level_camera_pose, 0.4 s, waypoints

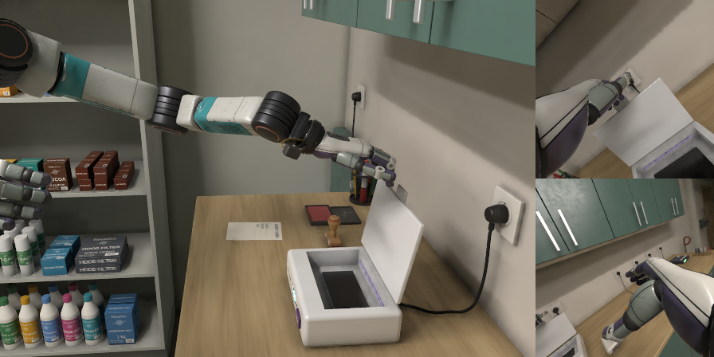R -255 190 487, 83 39 39, 51 -27 -82, 93, tips 15 -10 122, 21 103 119, 4 105 123, -13 105 119, -28 101 98. L 184 338 818, 37 93 0, -93 37 1, 0, tips 63 -96 80, 24 -93 111, 5 -95 117, -14 -93 112, -34 -82 97. Camera 592, 0 35 94, 100 0 0
R436548372583539539551473418093t500500500i500500500m500500500r500500500l500500500 L546584455537593500407537501000t500500500i500500500m500500500r500500500l500500500

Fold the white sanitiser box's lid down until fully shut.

L549583455t501500500i500504499m500502499r500506499l501505499
